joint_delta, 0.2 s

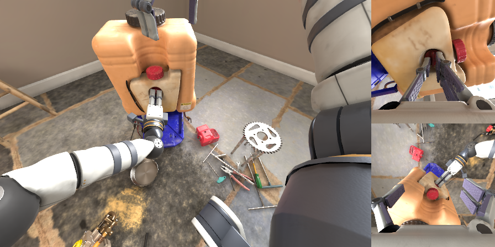R joints 170 50 89 88 -69 -114 42, 502 -285 641, 0 0 -100, 0 100 0, 120. L joints 127 -18 49 70 -25 60 -149, 595 -246 406, 77 -64 0, -18 -21 96, 12. Torso joints 20. Camera 234 -52 746, 42 -42 -81, -71 -70 0

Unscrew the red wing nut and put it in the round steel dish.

L492500510487493489530500
